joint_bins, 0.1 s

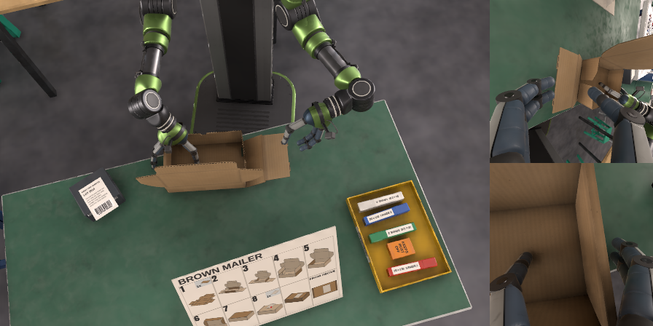R joints -1 -12 103 41 -74 69, 483 -149 822, 47 -1 -88, 10 -99 7, 120, tips 0 -69 146, 12 67 147, -12 67 147. L joints 35 -12 107 83 -101 80, 433 221 928, 42 -55 -73, 15 -75 65, 50, tips 0 34 146, 12 -33 147, -12 -33 147. Torso joints 684. Base. Camera 1007 178 2210, -36 -7 -93, -9 100 -4

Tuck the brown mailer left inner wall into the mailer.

128 128 128 128 128 128 212 128 128 128 128 128 128 128 128 128 125 134 107 130 126 124 100 128 128 128 128 128 128 128 128 128 128 128 128 128
